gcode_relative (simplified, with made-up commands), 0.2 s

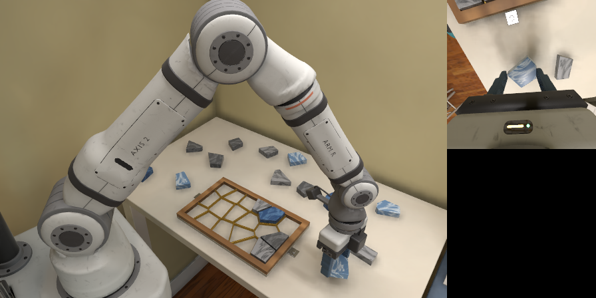R 484 -279 59, 0 0 -100, 100 4 0, 63. Camera -22 -525 729, 51 64 -57, 77 -64 -3

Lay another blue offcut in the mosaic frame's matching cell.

G91 G1 X4.5 Y18.3 Z4.3 A0.0 B0.0 C16.7 S53.3
